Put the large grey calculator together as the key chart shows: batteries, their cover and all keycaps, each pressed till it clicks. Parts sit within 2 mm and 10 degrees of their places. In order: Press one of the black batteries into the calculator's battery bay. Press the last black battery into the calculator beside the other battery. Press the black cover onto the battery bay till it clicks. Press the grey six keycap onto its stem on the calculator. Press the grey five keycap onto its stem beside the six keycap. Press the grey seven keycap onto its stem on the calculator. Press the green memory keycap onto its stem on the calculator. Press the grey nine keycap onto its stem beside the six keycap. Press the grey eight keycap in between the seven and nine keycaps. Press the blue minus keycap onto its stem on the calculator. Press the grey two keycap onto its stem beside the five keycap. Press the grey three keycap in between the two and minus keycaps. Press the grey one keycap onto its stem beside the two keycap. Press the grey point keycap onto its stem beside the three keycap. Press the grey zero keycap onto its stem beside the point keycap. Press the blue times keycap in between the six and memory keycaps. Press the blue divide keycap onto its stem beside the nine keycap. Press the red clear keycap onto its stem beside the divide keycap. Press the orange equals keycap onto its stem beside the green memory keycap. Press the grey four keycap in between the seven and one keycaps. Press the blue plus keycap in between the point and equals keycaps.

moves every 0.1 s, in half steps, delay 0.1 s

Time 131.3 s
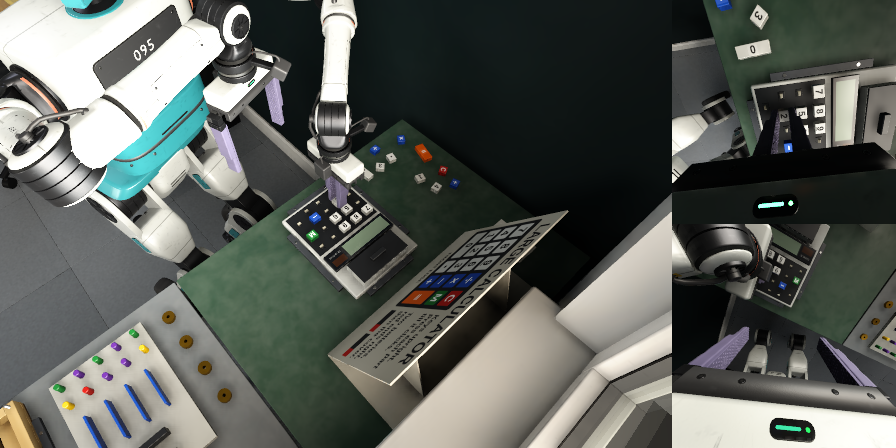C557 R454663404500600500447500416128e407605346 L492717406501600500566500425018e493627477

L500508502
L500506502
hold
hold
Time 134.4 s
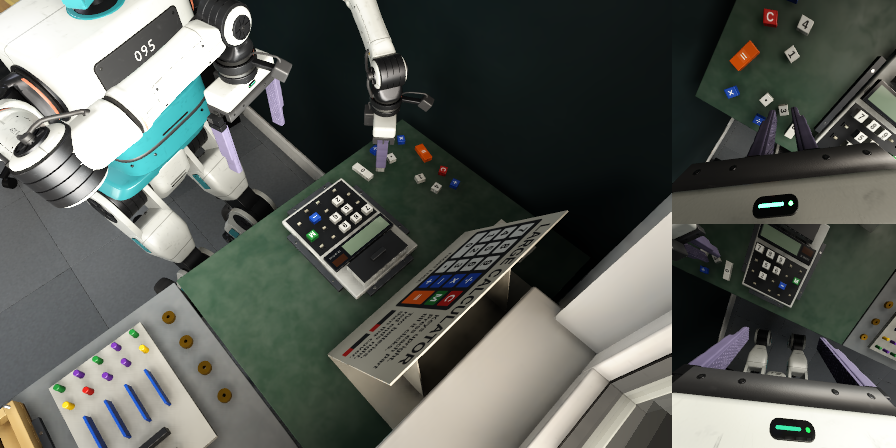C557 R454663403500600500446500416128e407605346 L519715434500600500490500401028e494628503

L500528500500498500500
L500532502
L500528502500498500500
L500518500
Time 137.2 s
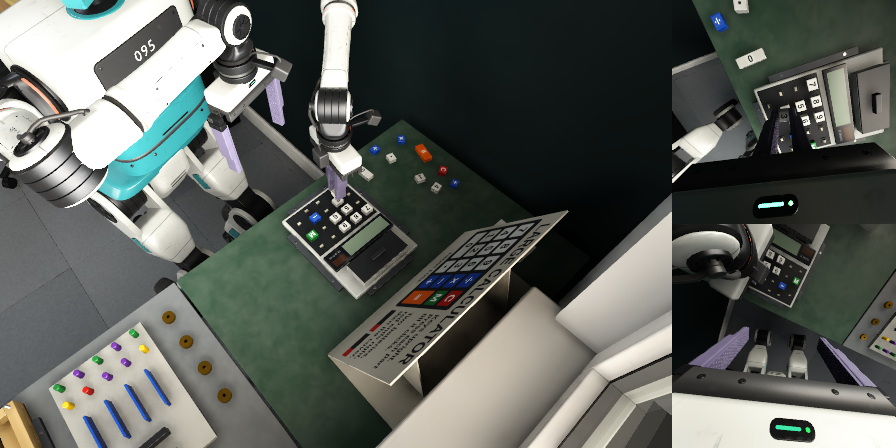C557 R454663403500600500446500416128e407604346 L490709405500600501556501417018e492623477

L485510485498488500500
L496508496
hold
hold
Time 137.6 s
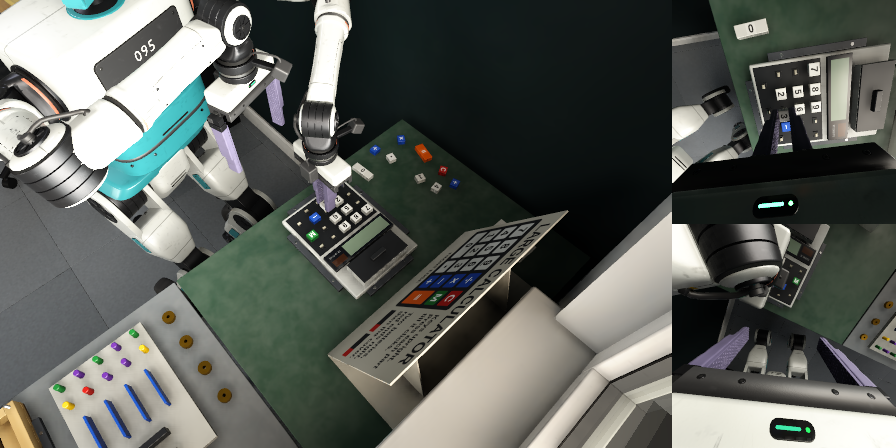C557 R454663403500600500447500416128e407605346 L485711400500600500565500424018e491624472

hold
L500510500
L500522500
L500522502
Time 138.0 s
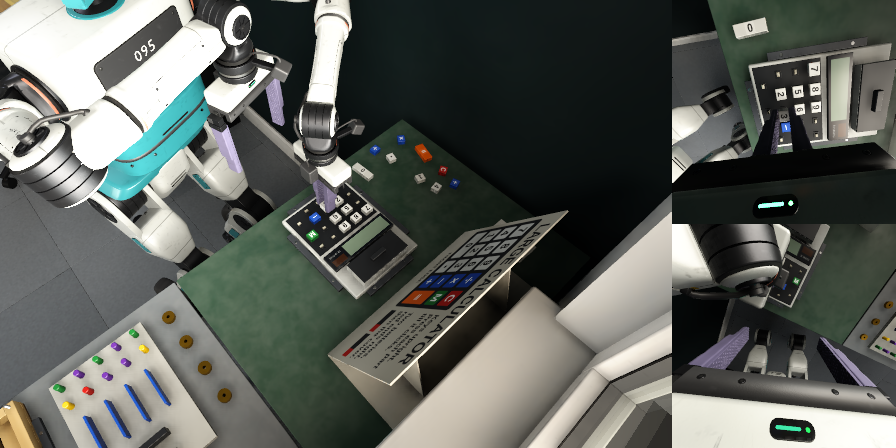C557 R454663403500600500446500416128e407605346 L485712400500600500565500424018e491625472

L500518500
L500516500
L500516500
L500524500
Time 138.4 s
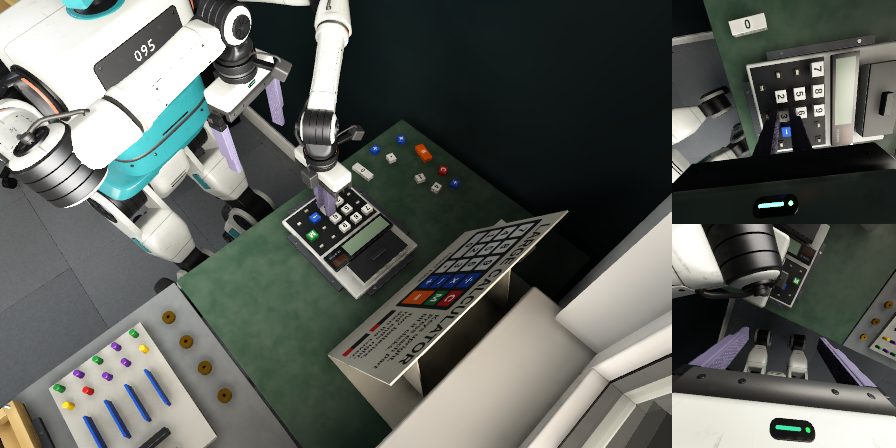C557 R454663403500600500446500416128e407605346 L485716400500600500565500424018e491627472

L500524500
L500516500
L498508500
L498506500
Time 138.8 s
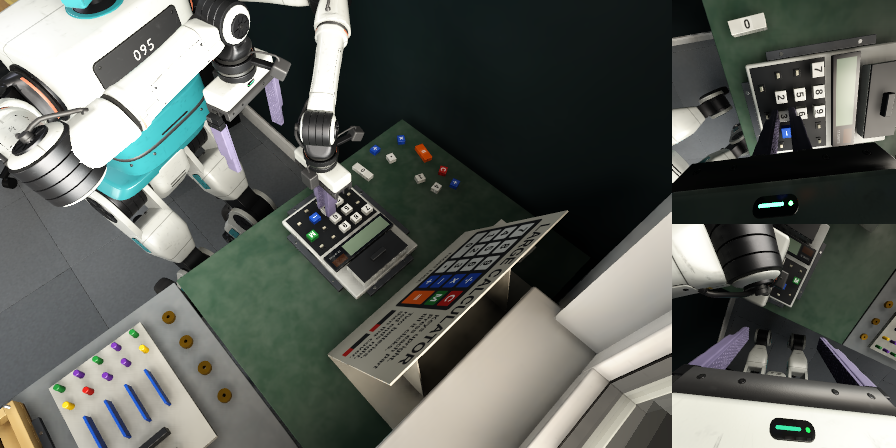C557 R454663404500600500447500416128e407605346 L485717400501600500565500424018e491627472

hold
hold
L498506500500500502510
L498506500500500502505
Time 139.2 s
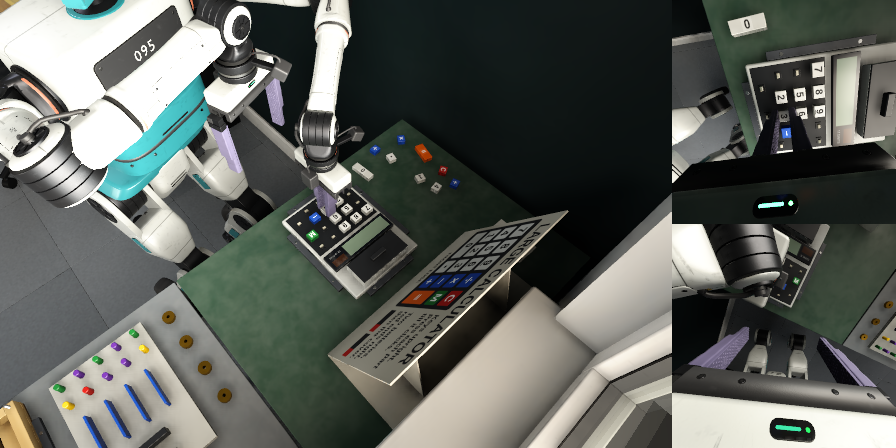C557 R454663403500600500446500416128e407605346 L485717400500600500565500424018e491627472

hold
L498506500500500500500
L502496498
L500480500
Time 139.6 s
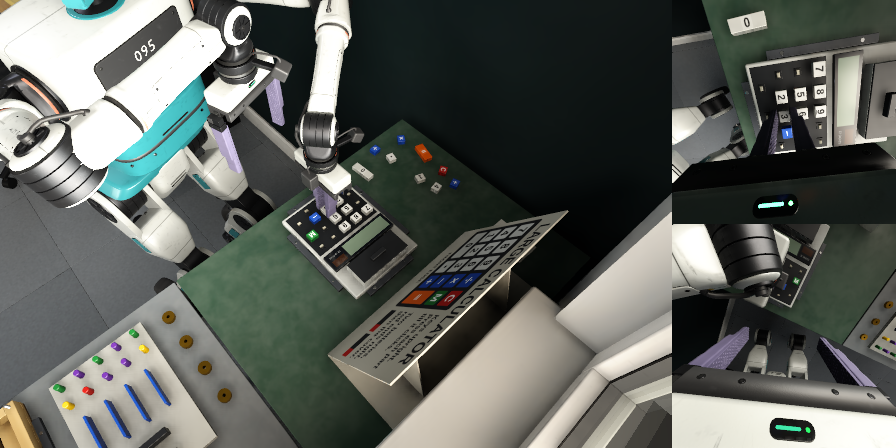C557 R454663403500600500446500416128e407605346 L485718400500600500565500424023e491628472

L502466500
L506460500
L520466509500504500512
L543482518500508500500
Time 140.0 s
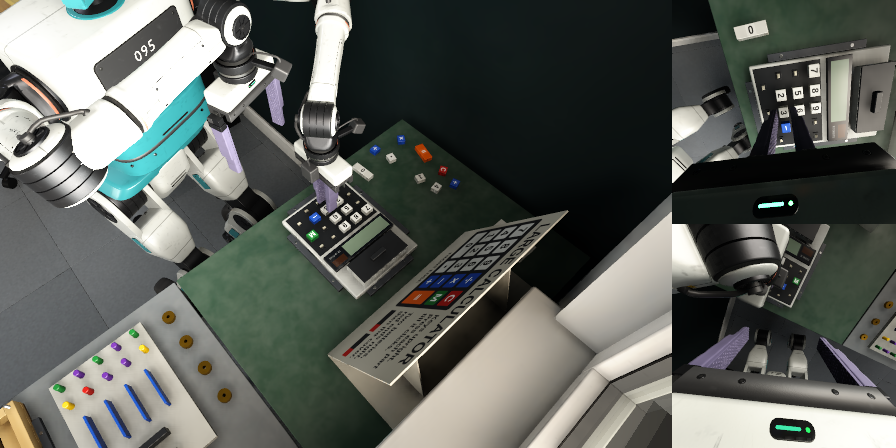C557 R454663403500600500446500416128e407605346 L486710400500600500565500424023e491625473

L571494530500512500500
L592500539500518500500
L606500546500520500500
L610500548500520500500
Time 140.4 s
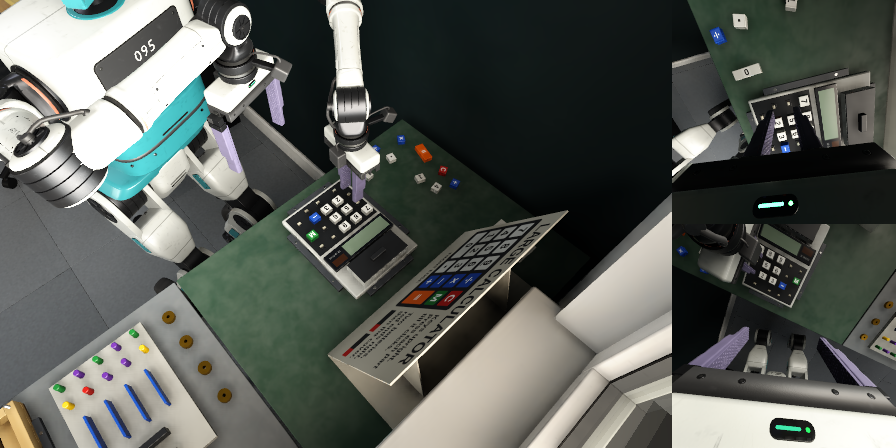C557 R454663403500600500446500416128e407605346 L503709408500600500556500417035e493625479

L610500546500520500500
L610502546500520498500
L606506546500520498500
L598512543500518498500
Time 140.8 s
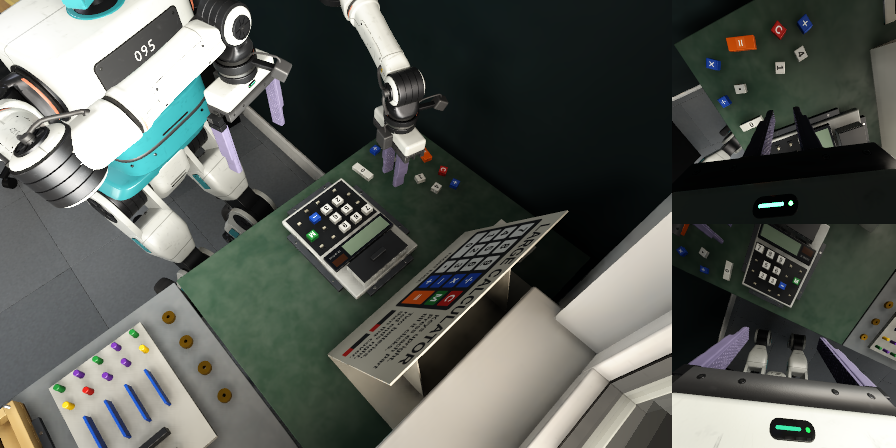C557 R454663403500600500446500416128e407605346 L527709418499600500543500410035e494628484

L578518532500514498500
L553520521500510498500
L530520510500506498500
L512516503
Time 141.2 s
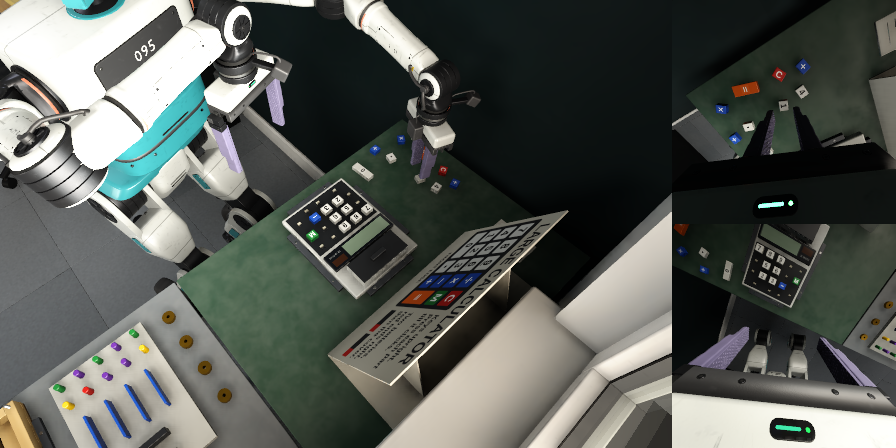C557 R454663403500600500446500416128e407605346 L542713425499600500534500406035e493633480

L502510498
hold
hold
hold
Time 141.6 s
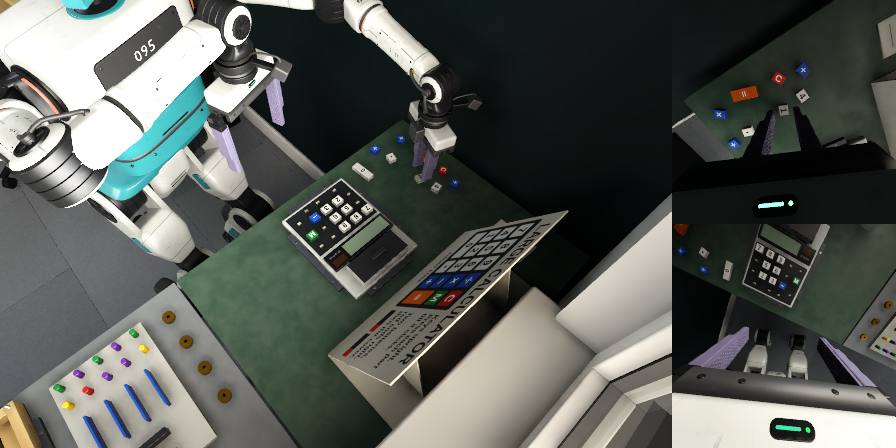C557 R454663403500600500446500416128e407605346 L543715424500600500534500406035e493634479

hold
L500514500
L498528500
L498534500
L500528500
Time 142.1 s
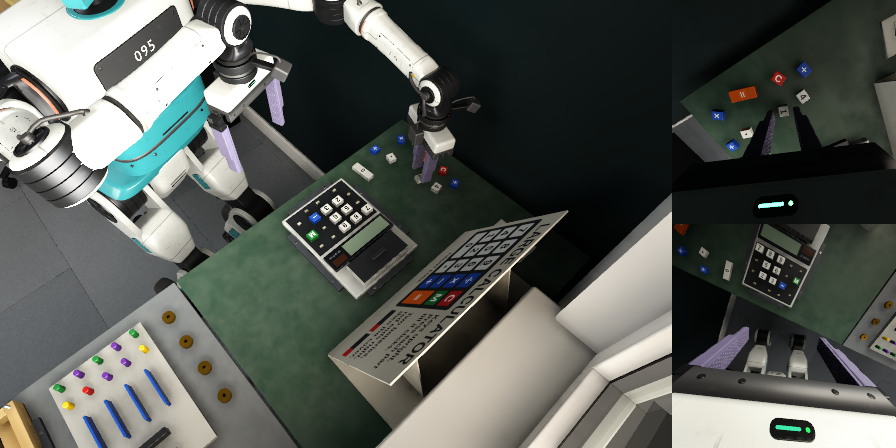C557 R454663403500600500446500416128e407605346 L543718424500600500534500406035e493636479

L500518500
L500510500
hold
hold
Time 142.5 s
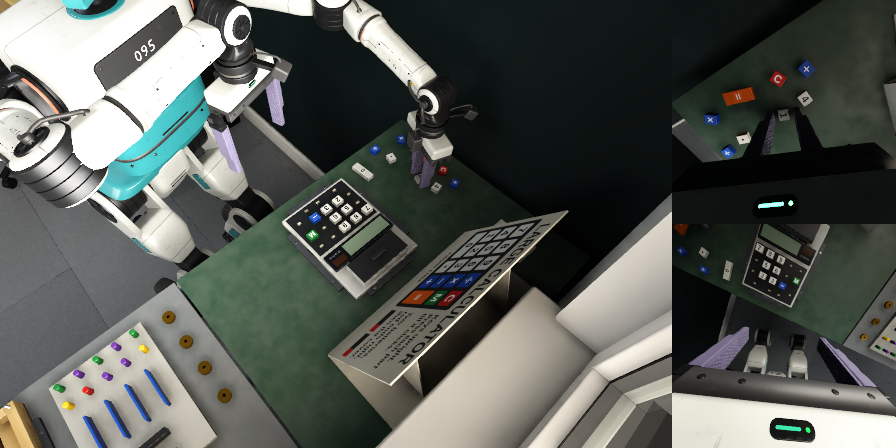C557 R454663403500600500446500416128e407605346 L543722424500600500534500406035e493638478

L500500500500498500465
hold
hold
hold
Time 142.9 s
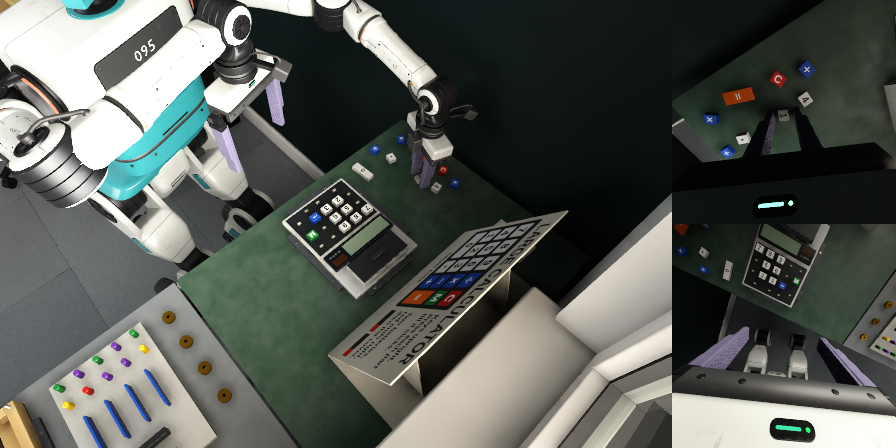C557 R454663403500600500446500416128e407605346 L543722424500600500535500406035e493638478

hold
hold
hold
hold
L500484500
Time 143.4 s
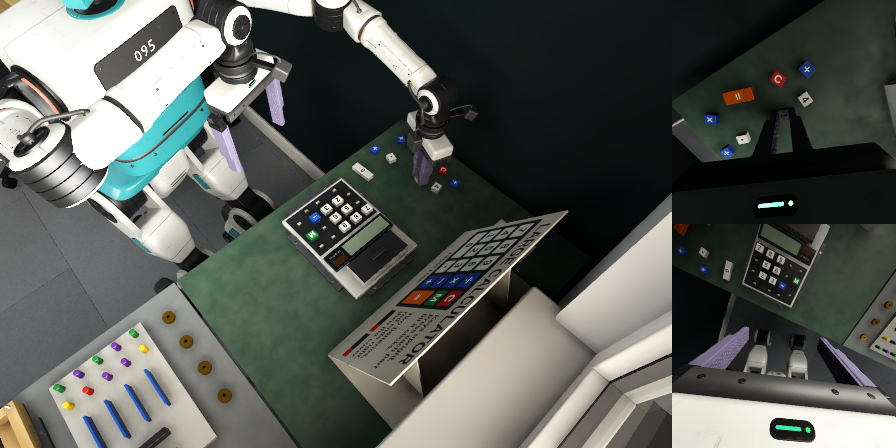C557 R454663403500600500446500416128e407605346 L543722424500600500535500406018e493638478

L498466500
L484452495500498500500
L466450490500492500500
L437458481500484500500
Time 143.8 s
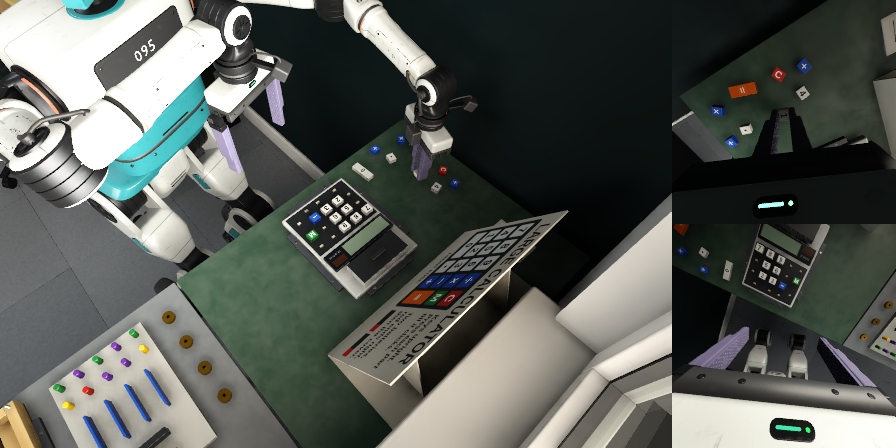C557 R454663403500600500446500416128e407605346 L540714423500600500536500407018e493634480

L407470473500478502500e505462526
L388484468502474502500
L380496464500472502500
L384504466500474502500
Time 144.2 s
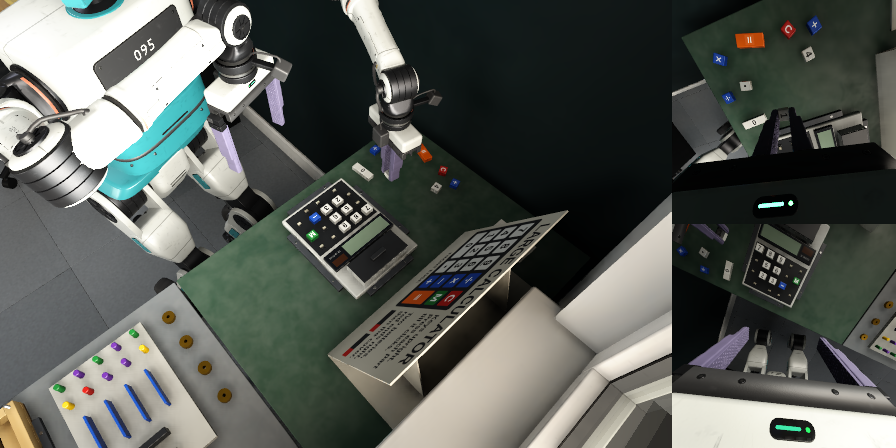C557 R454663403500600500446500416128e407604345 L520709418501600500552499414018e494626487

L395506470500476502500
L423508476500482502500
L453512485500490504500
L478512493
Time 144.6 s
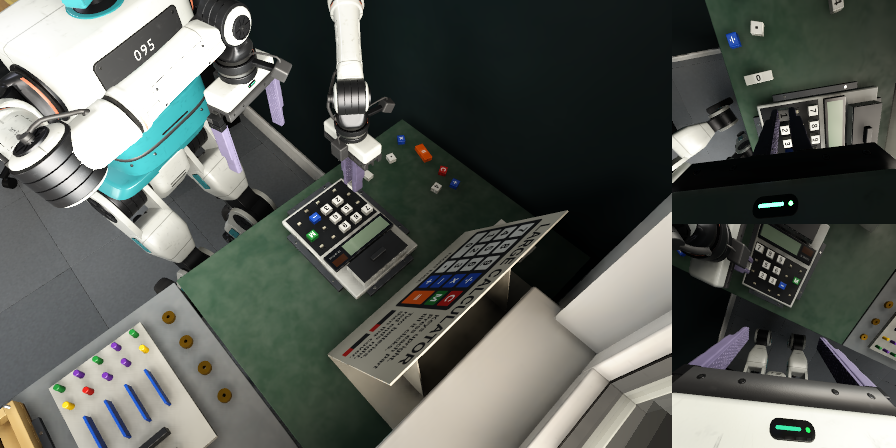C557 R454663403500600500446500416128e407605345 L500710412501600500564499424018e494624485

L494508498
L500504498500500500500
hold
L500500500
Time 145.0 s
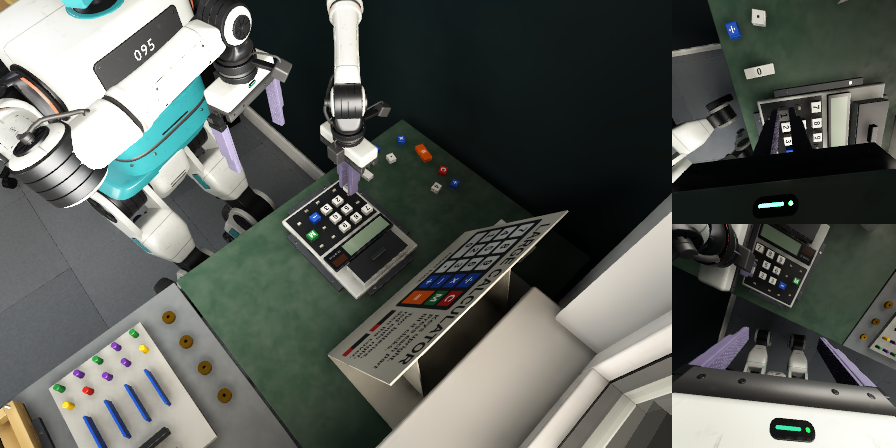C557 R454663403500600500446500416128e407604345 L498712411500600500565500424018e494625484

hold
L500502500
L500510500
L500520500500498500500
L500522500
L500518500
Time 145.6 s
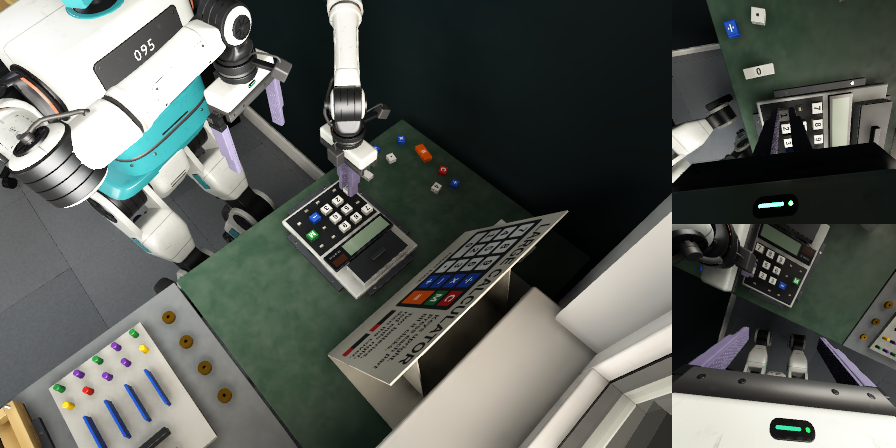C557 R454663403500600500446500416128e407604345 L498714411500600500566500425018e494626484

L500516500
L500516500
L500522500
L500528500
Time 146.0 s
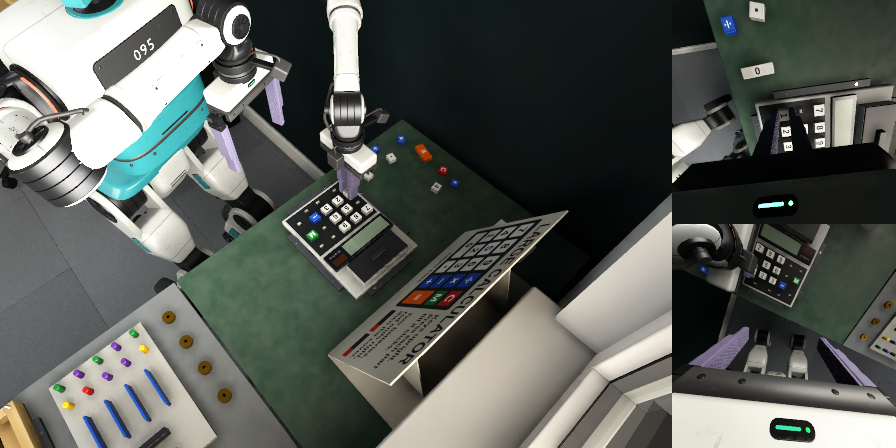C557 R454663404500600500446500416128e407604346 L498716411500600500566500425018e494628483

L500516500
L500506500
L500504500
hold
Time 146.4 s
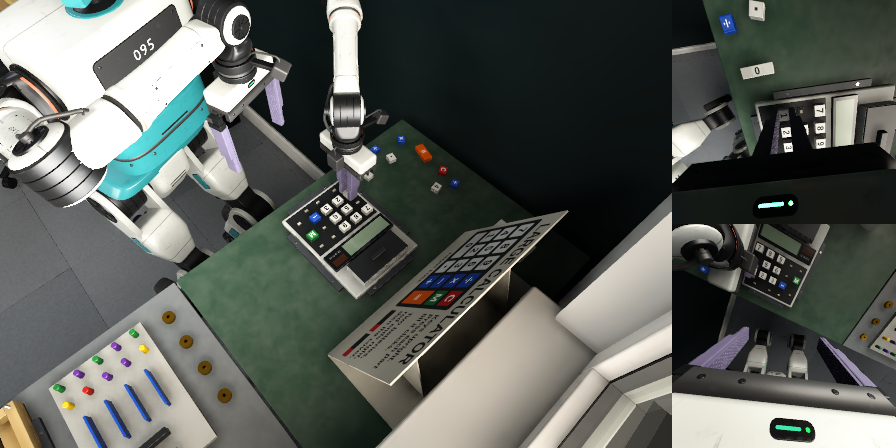C557 R454663403500600500446500416128e407605345 L498717411500600500566500425018e494628483

hold
L500504500500500500510
L500504500500500500505
hold
hold
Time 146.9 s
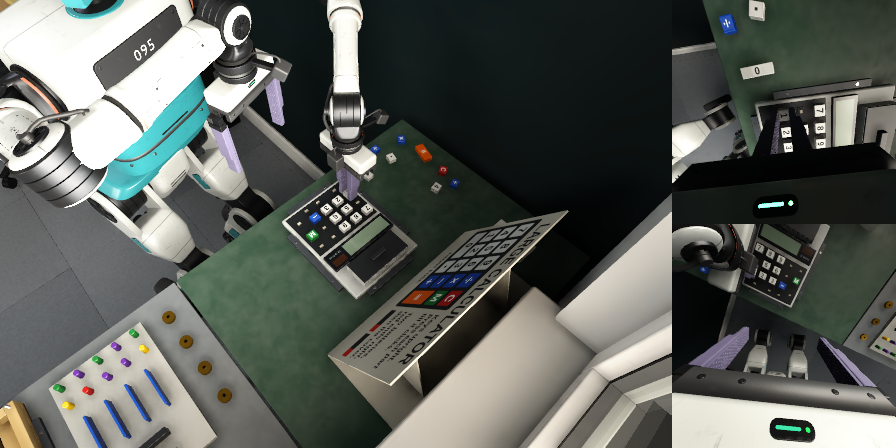C557 R454663403500600500446500416128e407604345 L498717411500600500566500425022e494628483

L502494500
L500480500
L502468502
L504460504502502500500
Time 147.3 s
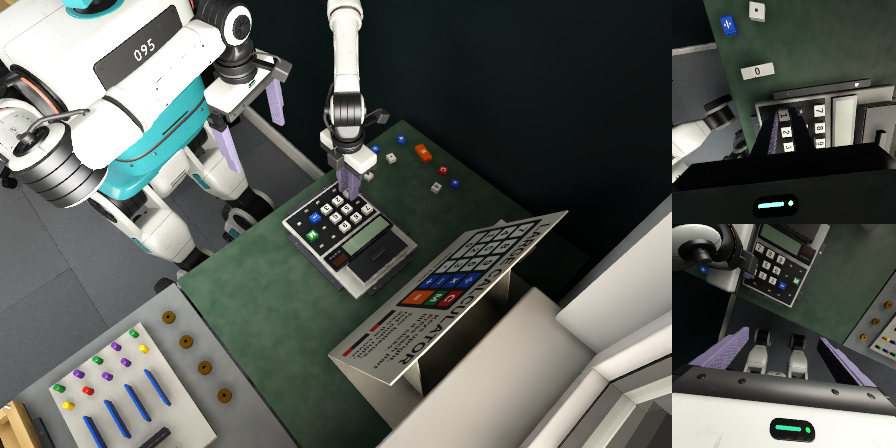C557 R454663403500600500446500416128e407604345 L498716411500600500566500425023e494627484

L517466517502506498515
L536482540504510494500
L559494563509516490500e502486540
L578500582511522487500e501488550
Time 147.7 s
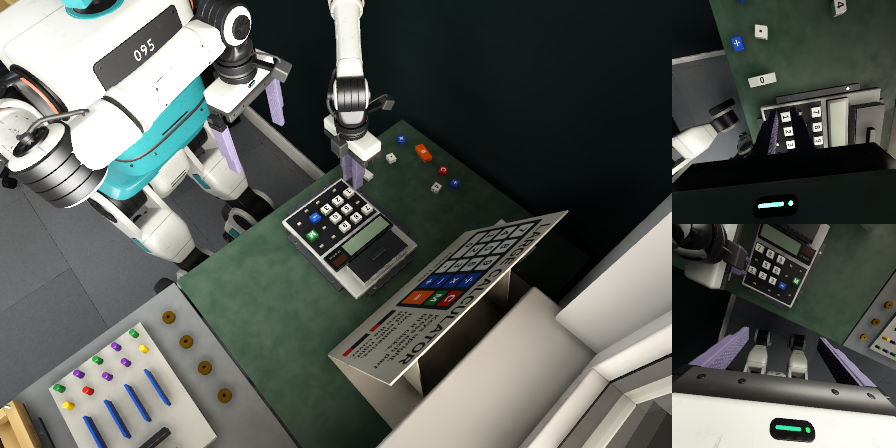C557 R454663403500600500446500416128e407605345 L504709418503600502561500421038e494623490

L585504591511524485500e501494558
L581510590509522486500e499500560
L566518572507518488500e498502546
L544522546505512490500
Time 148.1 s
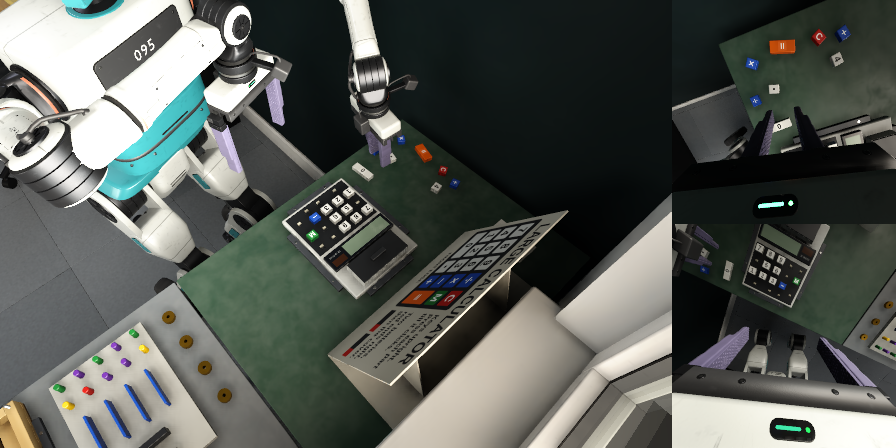C557 R454663403500600500446500416128e407605345 L520710435513599507548500412038e494622500

L525520525502506494500
L509516511502502498500
L502508502
hold
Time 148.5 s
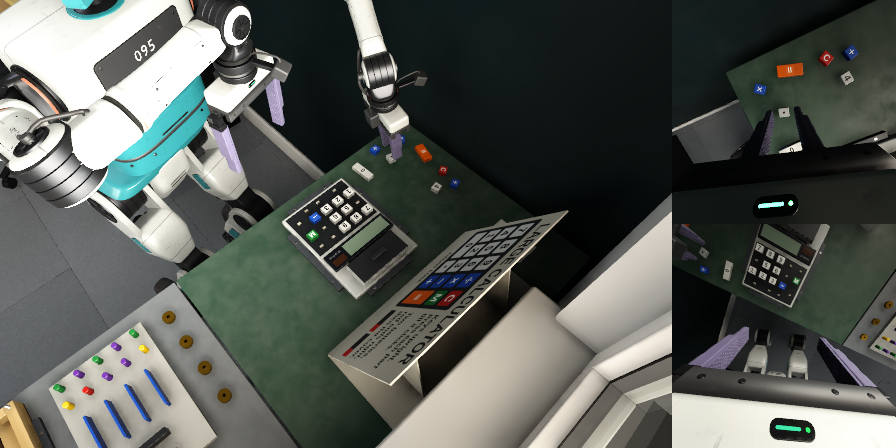C557 R454663403500600500446500416128e407605346 L527714442518598509543500410038e494624504

hold
L500514500
L500528502500502500500
L500532502
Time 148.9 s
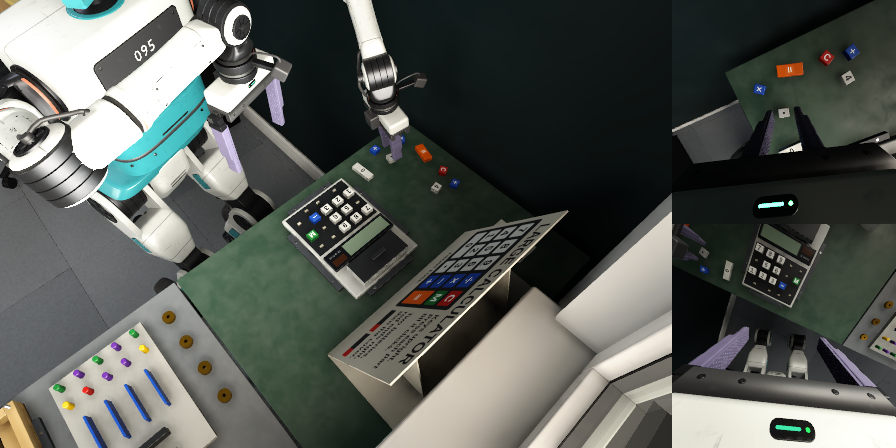C557 R454663403500600500446500416128e407605346 L527716442518598509543500410038e494624504

L500526500
L498518500
L500508500
hold
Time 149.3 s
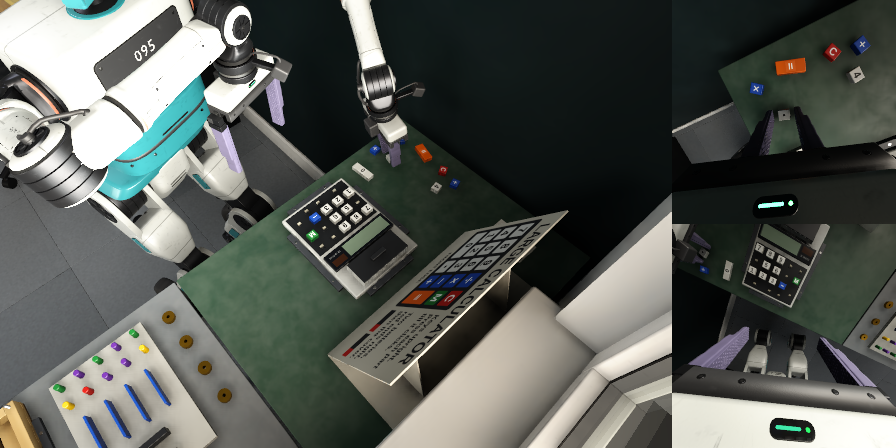C557 R454663403500600500446500416128e407605346 L526722442518598509542500409038e494627503

L500502500
L500502500500500500462
hold
hold
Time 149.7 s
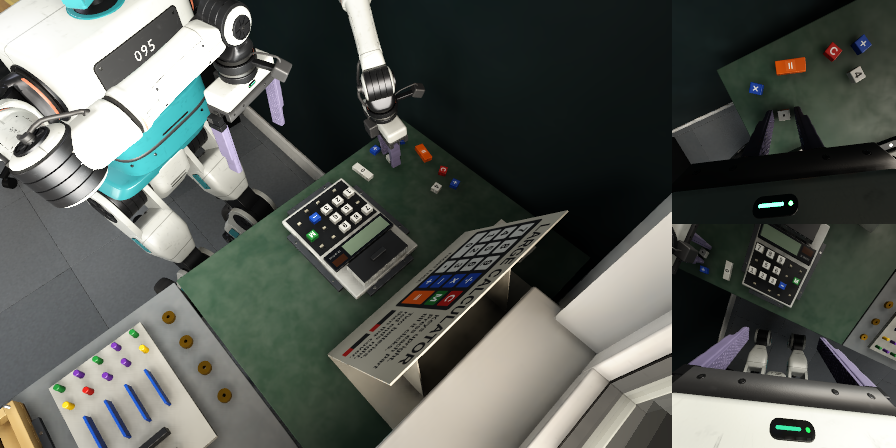C557 R454663403500600500446500416128e407605346 L526722442518598509542500409036e494627503

hold
hold
hold
R489518489 L500484500
R475540475500500500460 L498466498500502500500
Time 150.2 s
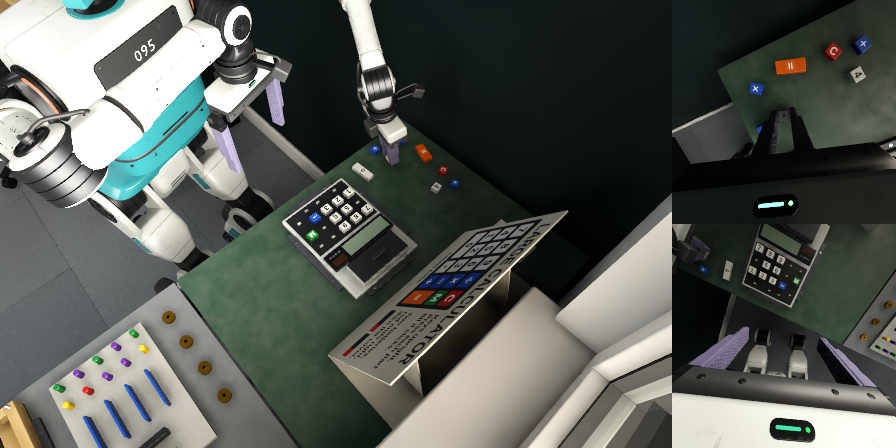C557 R454663403500600500447500415128e406605344 L526722442518598509542500409021e494627503

R454556452500500500460 L489452489500510500500
R435566434500500500460 L473450479500522500500
R420572422500500500460 L448458459500540500500
R414576415500500500474e400546425 L425472442500558500500
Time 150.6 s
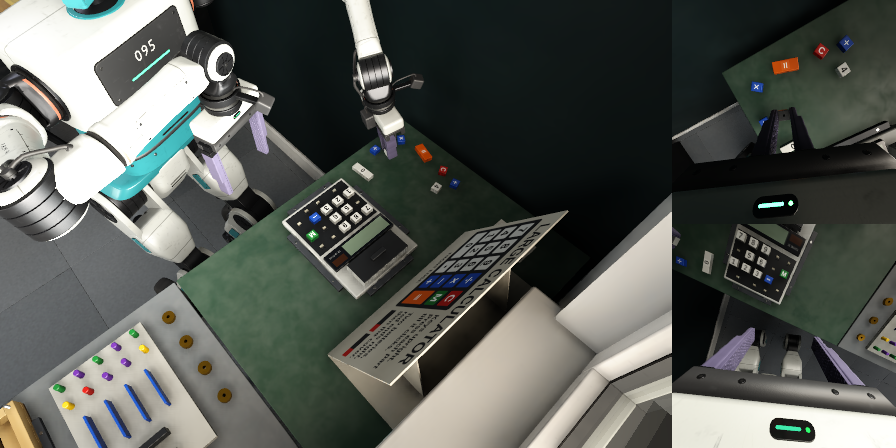C557 R442676392501600500447500415085e393614330 L522712438519598506530500405021e494622504

R413582411e389546434 L412486429500570500500e499482472
R412582413e381550446 L406496427500576500500
R418566420e378540460 L402500425500578502500
R428548428 L402500423500578502500
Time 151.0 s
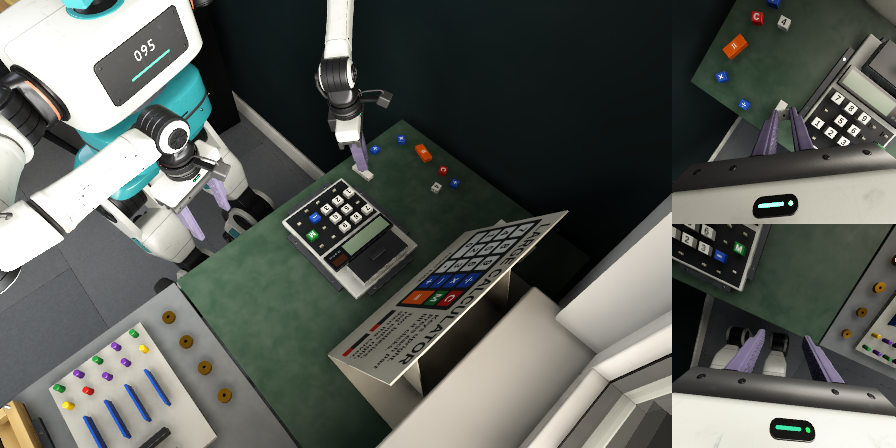C557 R425692375501600500447501415070e373622320 L505709425521598497484500401021e494620499

R447540447 L408502429500572502500
R468538466 L419504438500564502500
R487528483 L440510455498548502500
R496518496 L463512472498530500500
